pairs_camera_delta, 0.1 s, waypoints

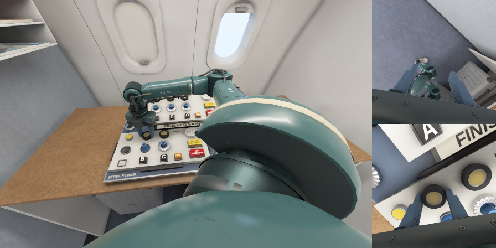R -182 47 570, 0 75 67, 99 10 -11, 45. L -417 430 -64, 0 75 66, -54 -56 63, 60. Base. Head -57 42. Camera 474, 0 -75 -67

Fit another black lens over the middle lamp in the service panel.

R: position x=+0 y=-1 z=-1 rotation rx=-0.2 ry=+0.1 rz=-0.2 grip=+10 | L: position x=+0 y=+0 z=+0 rotation rx=-0.2 ry=+0.3 rz=+0.2 | base forward=+0 left=+0 turn_left=+0.0 | head pan=+0.9 tilt=+0.0
